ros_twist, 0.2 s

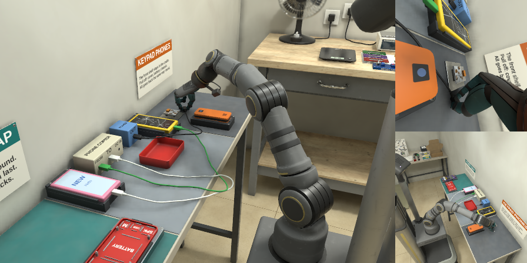R 514 -327 867, 17 -32 -93, 89 46 0, 3, tips 13 26 104, 14 46 105, 6 37 56. Base. Camera 68 742 1377, 31 -83 -46, -94 -35 0

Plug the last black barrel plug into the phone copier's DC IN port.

twist: {linear: {x: -0.001, y: 0.041, z: 0.098}, angular: {x: 0.04, y: 0.02, z: 0.24}}
gripper: {position: 0.000}
thumb: {thumb_x: 0.000, thumb_y: 0.000, thumb_z: 0.000}
index: {index_x: 0.000, index_y: 0.000, index_z: 0.000}
middle: {middle_x: 0.000, middle_y: 0.000, middle_z: -0.007}
cmd_vel: {linear: {x: 0.000, y: 0.000}, angular: {z: 0.00}}
